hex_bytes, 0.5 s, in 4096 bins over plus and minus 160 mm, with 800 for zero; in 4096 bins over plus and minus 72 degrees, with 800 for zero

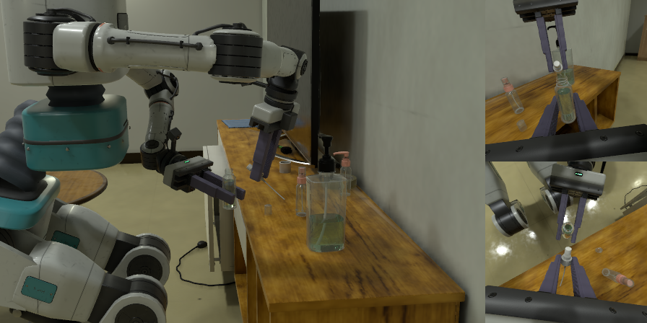R 33 346 1341, -24 96 15, 53 0 85, 23. L -25 406 1370, 79 26 -55, -57 0 -82, 31. Camera 485, 0 23 97, 100 2 0

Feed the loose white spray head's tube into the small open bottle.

AC87E55A265AAFBA9DFDA8007FF800800800800FFA
